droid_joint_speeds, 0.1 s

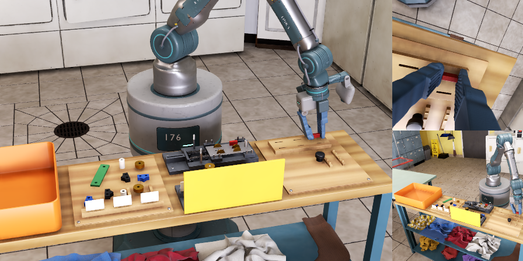R joints -47 32 109 13 34 29, 375 422 830, -2 16 -99, -15 98 16, 23. Torso joints 93. Base. Camera 1927 -116 1725, -87 9 -48, 10 99 0

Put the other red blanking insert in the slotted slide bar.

[0.00, -0.09, -0.01, -0.03, 0.10, 0.04, 0.79, 0.000, 0.000, 0.000, 0.00]
